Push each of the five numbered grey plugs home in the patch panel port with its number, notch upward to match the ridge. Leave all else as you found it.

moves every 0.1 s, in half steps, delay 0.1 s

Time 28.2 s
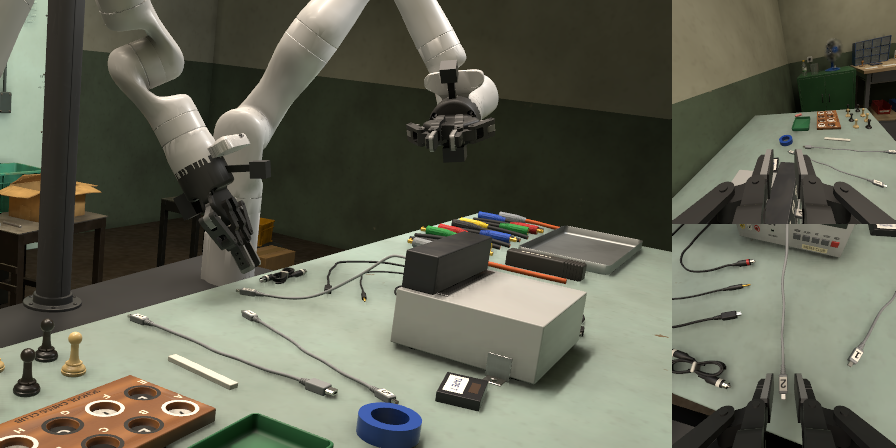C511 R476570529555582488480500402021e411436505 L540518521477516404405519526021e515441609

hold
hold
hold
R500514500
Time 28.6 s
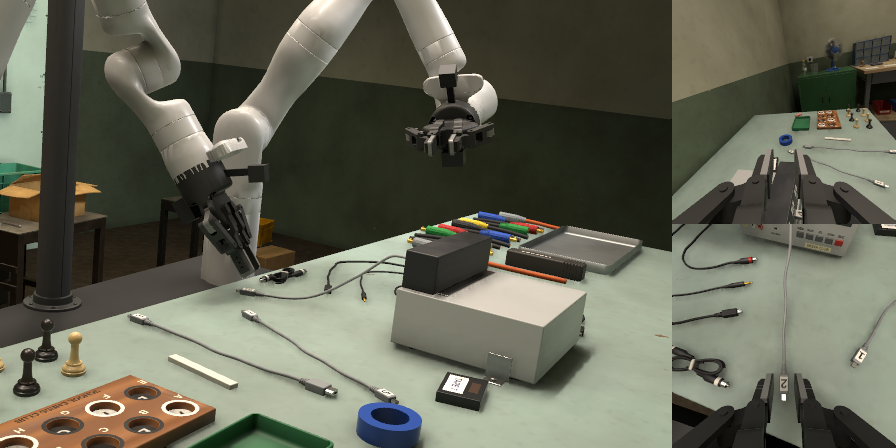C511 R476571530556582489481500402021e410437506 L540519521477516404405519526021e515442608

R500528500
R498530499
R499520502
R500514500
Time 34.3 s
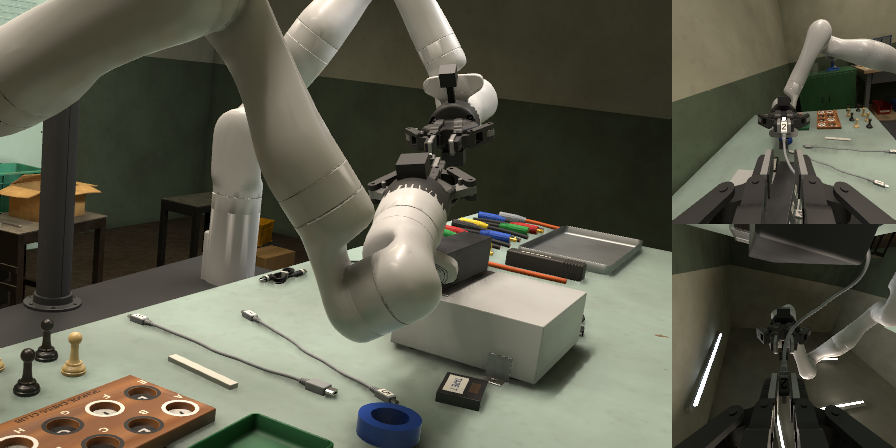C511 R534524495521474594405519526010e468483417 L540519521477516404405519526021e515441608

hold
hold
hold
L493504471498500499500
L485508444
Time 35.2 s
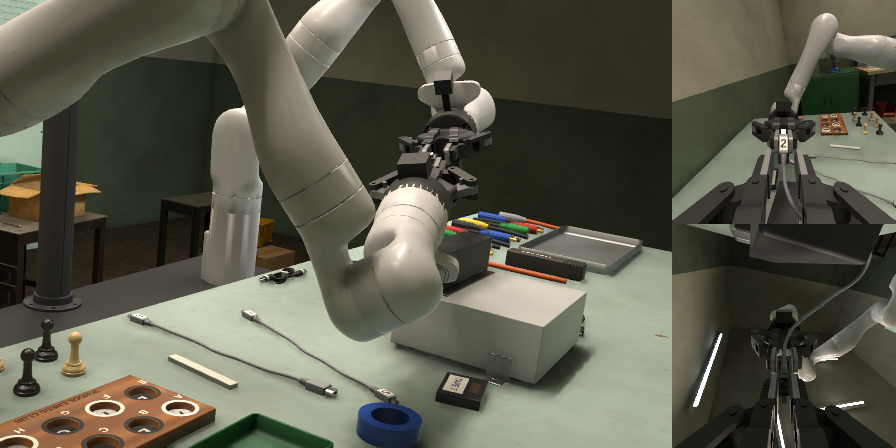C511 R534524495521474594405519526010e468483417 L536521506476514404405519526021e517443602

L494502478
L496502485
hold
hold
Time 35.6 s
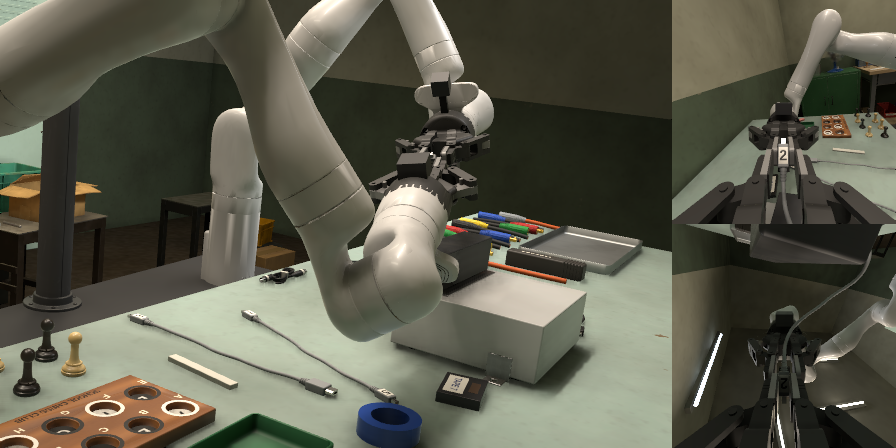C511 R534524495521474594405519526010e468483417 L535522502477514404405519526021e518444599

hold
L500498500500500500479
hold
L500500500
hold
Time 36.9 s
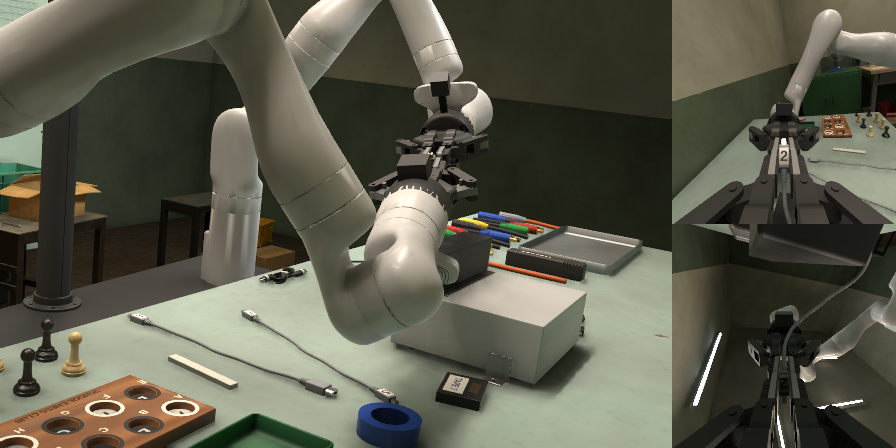C511 R534524495521474594405519526010e468484417 L535522502477515404405519525010e517444599

R501500498500500500500
hold
R500500500
hold
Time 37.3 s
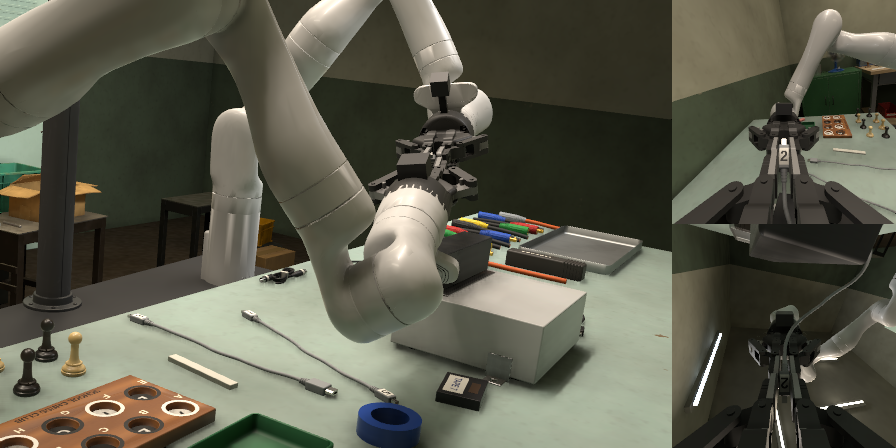C511 R534524495521474594405519526018e468484417 L535522502477514404405519525010e517444599

R497502497 L500500500
R490504474e494498493
R481508448495504502500 L499502502
R472508449480512507500 L494504515503496499500
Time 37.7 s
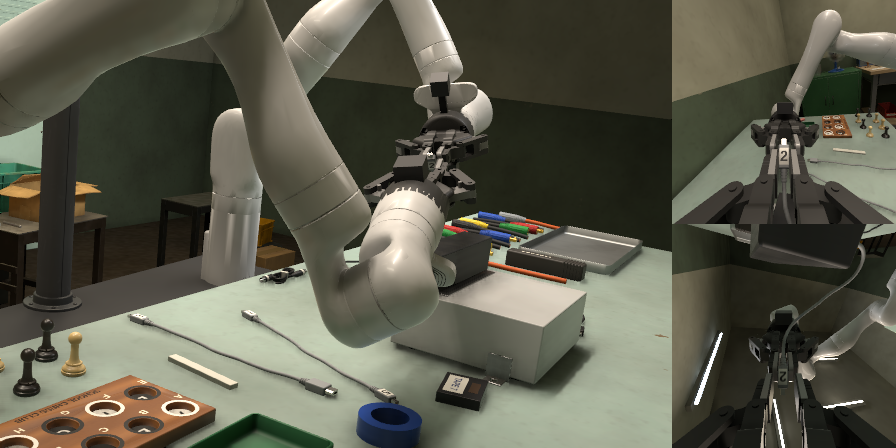C511 R532525491522475594405519527021e468484416 L535522502477514404405519525010e517444599

R461508468467518512500 L490508533506490501500
R452508484461522516500 L502510551513478501500
R451514488459526519500 L523510558519466502500
R448510499461524520500 L547496548521460502500
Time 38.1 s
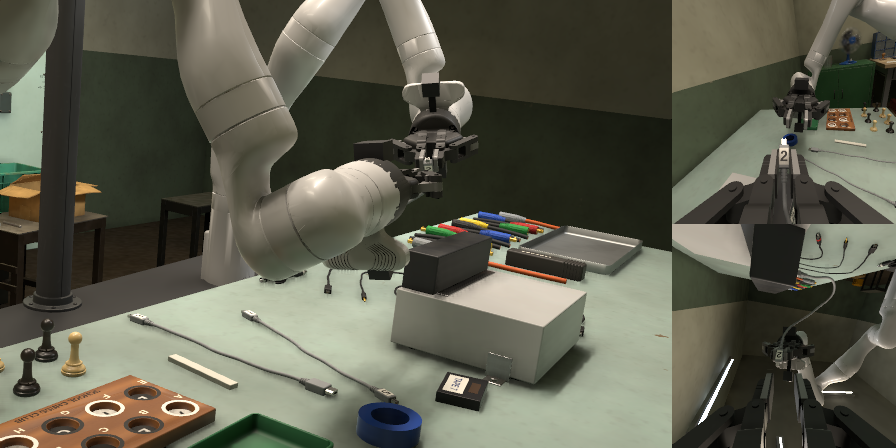C511 R523528484537501593408517536021e454465418 L536524510489521403403517514010e511440602

R443514506462524523500 L563484531523458503500
R439516511461524525500 L556476517522460505500
R436514516463522525500 L537474509519464506500
R442514519467520525500 L520480500517468507500
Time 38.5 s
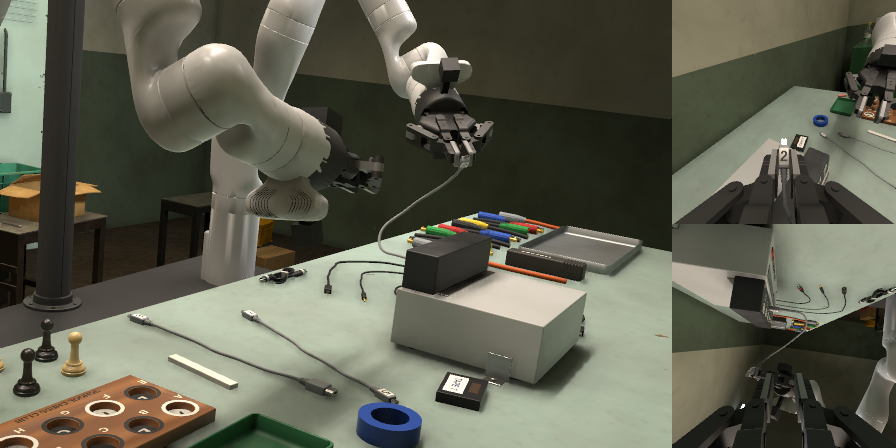C511 R510530486550533580414514549021e432441435 L547520516517535408402513487010e491431606

R447514517471520522500 L508482497515470506500
R456508516476518520500 L500486496513472506500
R466504514479514519500 L493492495513474506500
R472502514481512518500 L488498493512474507500
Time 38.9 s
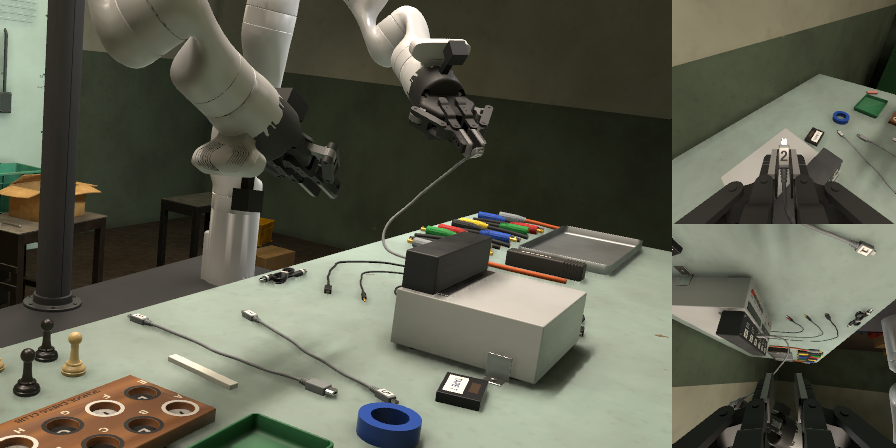C511 R500533489553556564420510559021e410429453 L549517516533546418406510468010e474427610

R475500513485512515500 L483500493510476507500
R475500513488510512500 L481508494510478507500
R477502514488508512500 L480512496509478508500
R477502514490508513500 L482514497508478508500
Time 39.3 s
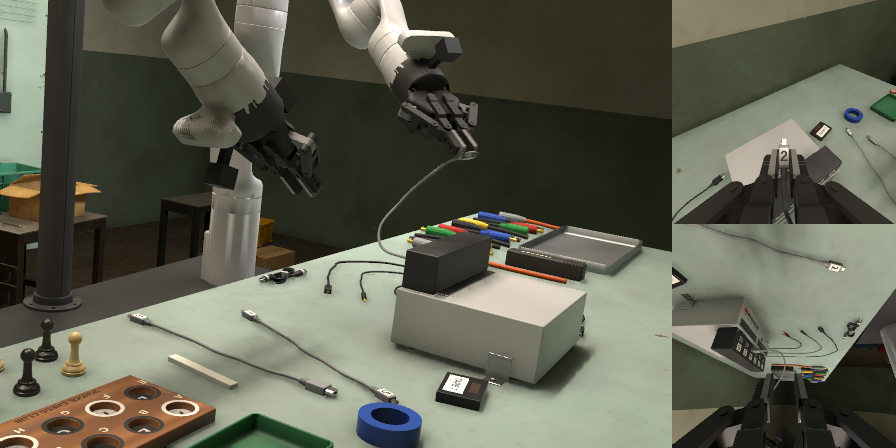C511 R494533492551568553424508564021e397427461 L546518515544554429413508452010e465426613

R479502513491508511500 L486514498507482505500
R485502509493504506500 L489514500505488504500
R491502505497502503500
R495502502 L496508498502498501500
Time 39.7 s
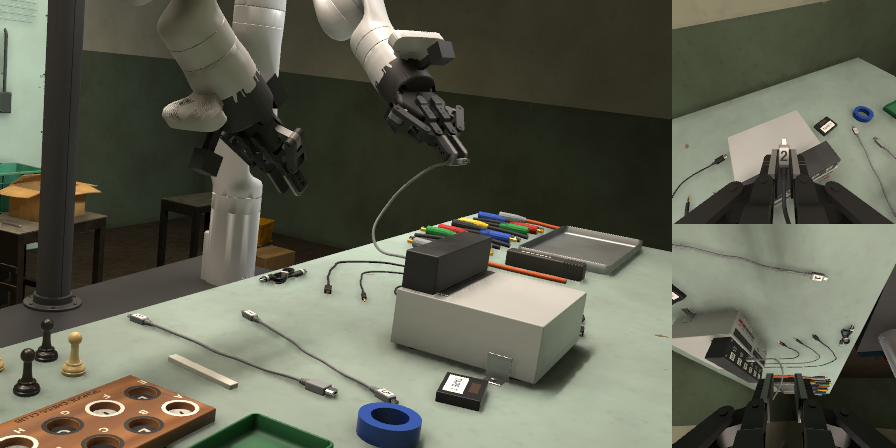C511 R490534494549574546427507568021e390426464 L543521515550559436419506442010e463426614

R494502504498500504500 L499504502502496501500
L497504501
R497500501499502502500 L496506500501498503500
R497502503499502502500 L495508502501496503500
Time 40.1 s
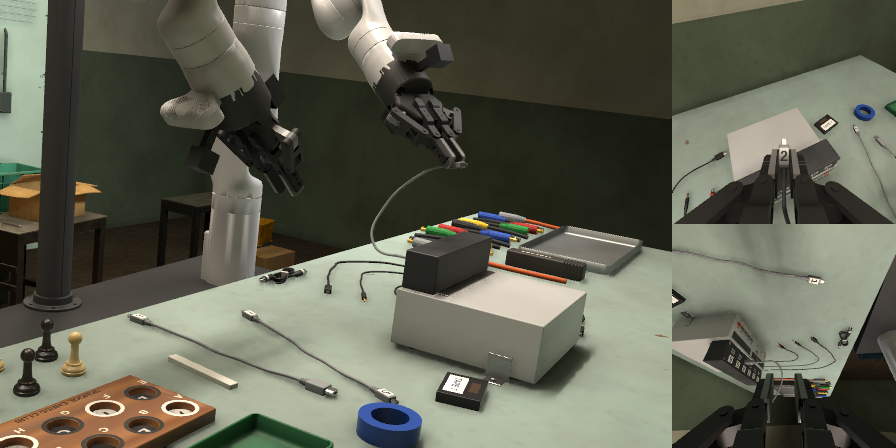C511 R489534495548575546427506568021e389426464 L543522515550560438419506441010e463426613

R494502504 L495508502501496503500
R495502502497502501500 L496506500502498501500
R495500502 L498506499502498501500
R497500503499500502500 L500504500502496501500e495500491
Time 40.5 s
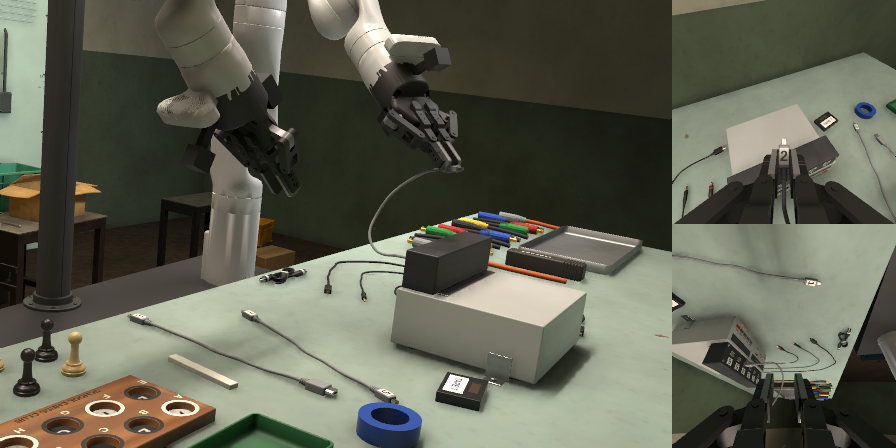C511 R488534496548576544428506569021e387426464 L541523515551562440421506439010e463426613

R494502504498502504500 L499506502500494500500e495500491
R486504507495504507500 L491522507503486503500e494500484
R476508511494506508500 L484540517505476509500e495500476
R473510512494506508500 L480554526505472509500e495500472
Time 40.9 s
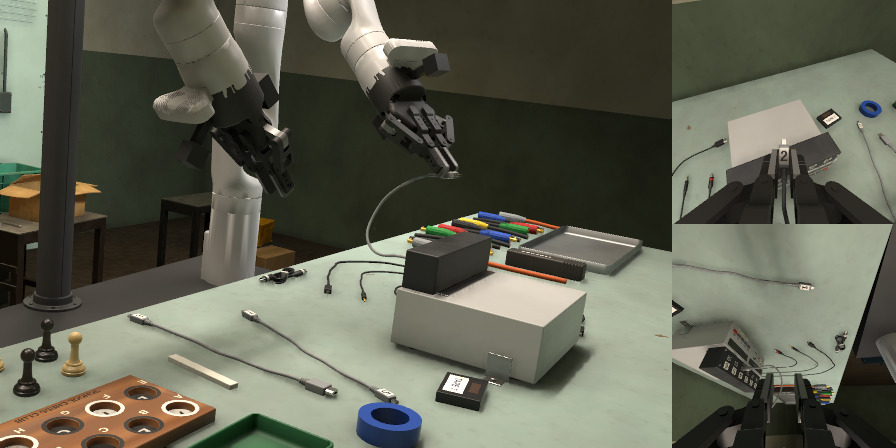C511 R485535497546579541429505570021e386426465 L540526516552564444424505435010e463426612

R470512513492506509500 L478562536506470511500e495502467
R468514513492506509500 L473576547506468511500
R467516512493508510500 L475578553506468511500
R467516512493508510500 L483590554507466514500
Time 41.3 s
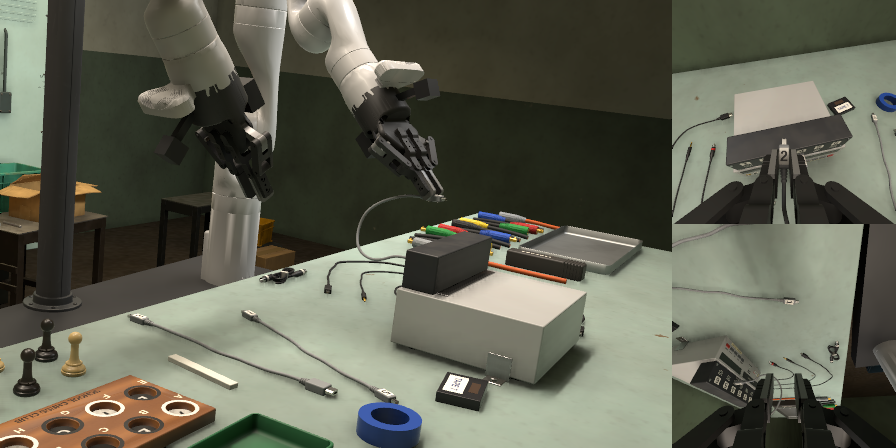C511 R479538500542584535432503574021e381426465 L537536522556569454435502424010e463426608

R467516512493506510500 L493586547504466515500
R469516511493506510500 L508564521504480511500
R472514510493506510500 L518540499
R474512510495506511500 L518526493
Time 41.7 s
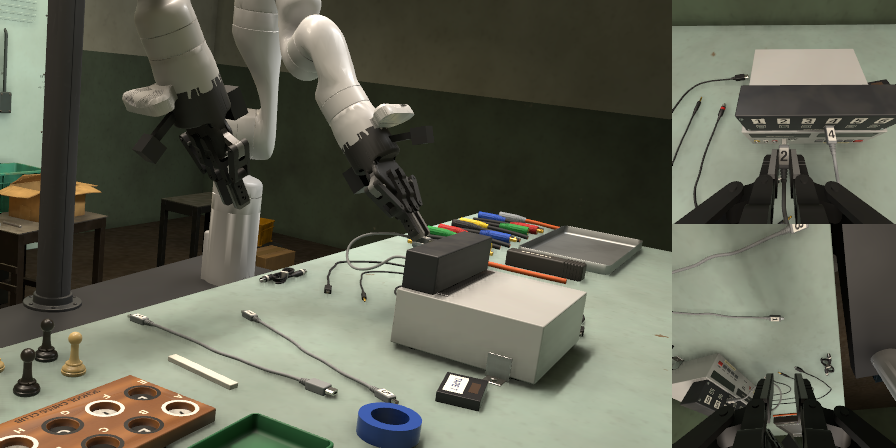C511 R472542502537588529436502577021e379426466 L537552529557575467450500413010e464428595

R473510512495506511500 L514516493
R481508509495504507500 L509508495e517504492
R492504503
R497502501499500502500
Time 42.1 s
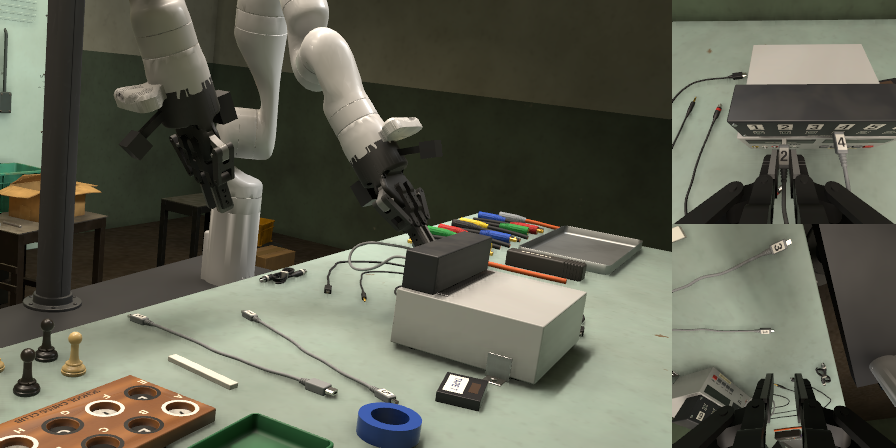C511 R467543504533591525439501579021e378426465 L540555528557576468450501413010e467429588

hold
R502500501
L502500496
L505500493499498502500
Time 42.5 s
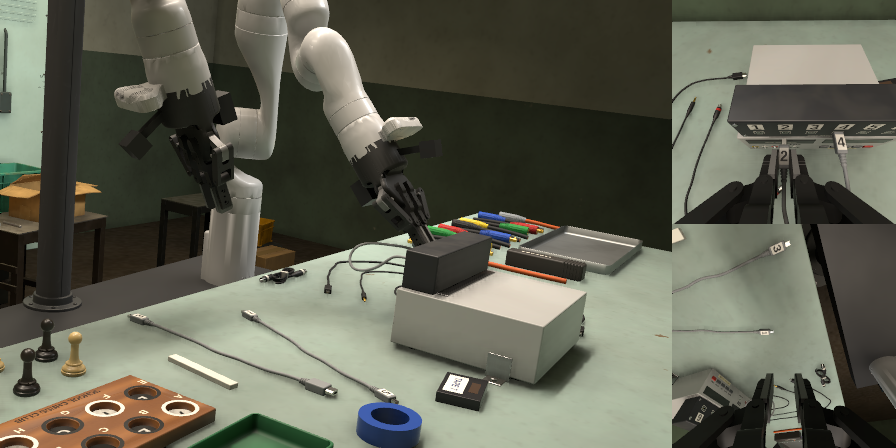C511 R467544504532592524439500579021e379426465 L540555528557576467450500413010e468429588

L505500493
L506498496
L506498496
L508500497
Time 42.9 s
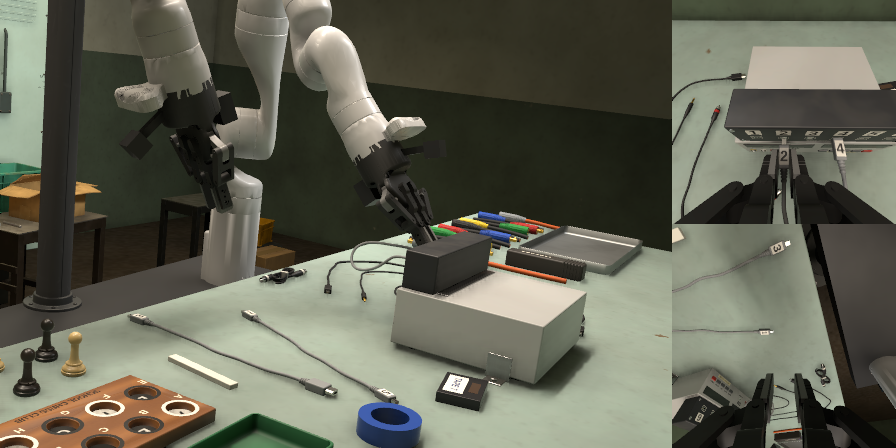C511 R467544504532592524439500579021e379426465 L541555527556576468451500413010e468430587

L511498494
L515496491
L518494488
L523492488
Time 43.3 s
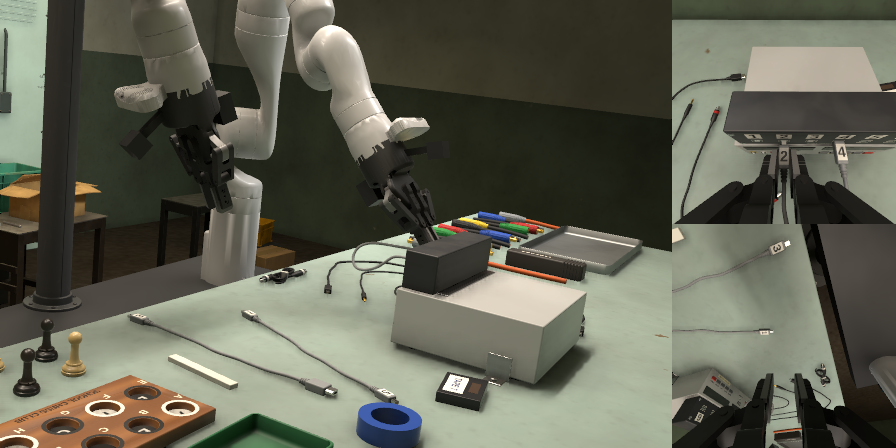C511 R467544504532592524439500579021e379426465 L542555526556577468450500413010e468430587

L521492487
hold
L511494494
L503498497
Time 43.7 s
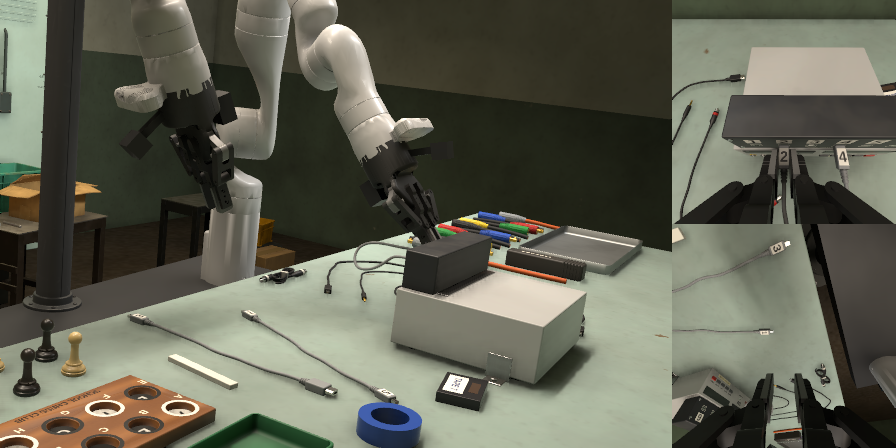C511 R467544504532592524439500579021e379426465 L543555526555577468450500413010e468430586

L501498498
hold
L501498498
hold
L501498498498500499511
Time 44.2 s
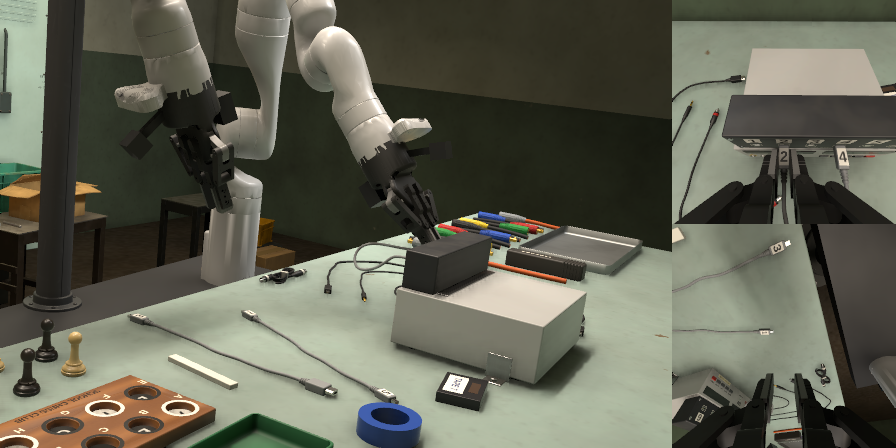C511 R467544504532592524439500579021e379426465 L543555526556576468451500413010e468430586

hold
hold
hold
hold
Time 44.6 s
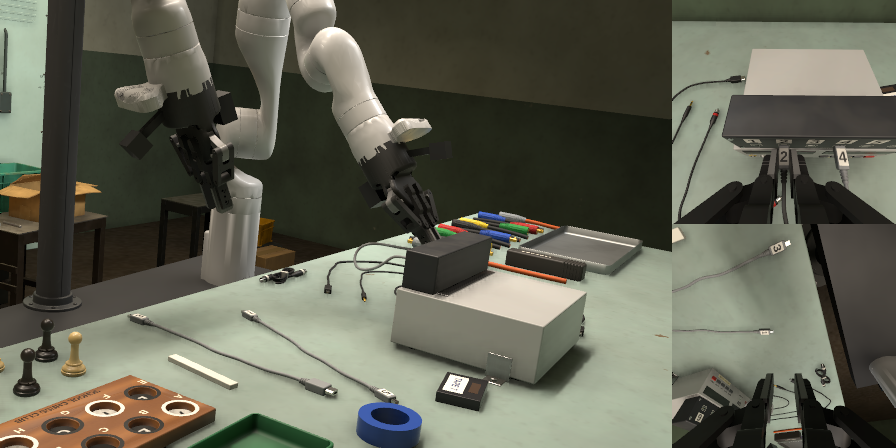C511 R467544504532592524439500579021e379426465 L543555526556576467451499413011e468430586

L499502502
hold
R512502488498498499500 L493494506
R530508470494494498500 L484482511497500501500
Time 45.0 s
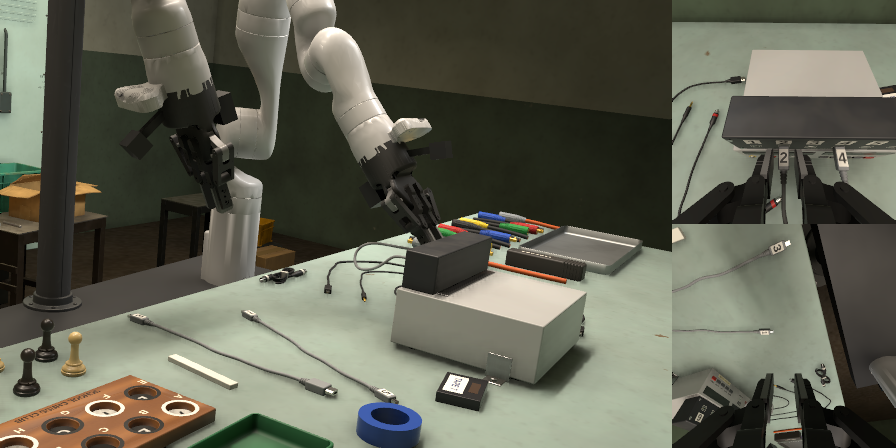C511 R467544504532592524439501579021e379426465 L543555526557576467451499413021e469430586

R542510459493490497500 L486474507493502501500
R541510461492488499500 L494472499490506502500
R537510464490490498500 L499472493488508502500
R537510466491490496500 L501472492488506502500
